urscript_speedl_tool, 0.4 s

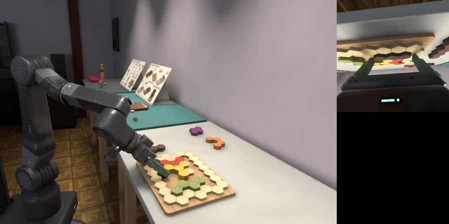R -19 387 656, 65 71 29, -41 1 91, 110. Camera 1245, 1 29 96, 100 -3 0

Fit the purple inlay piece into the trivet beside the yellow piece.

speedl(in_tool([-0.049, 0.012, -0.027, -0.03, 0.00, -0.03]), a=5)
rq_move(65)
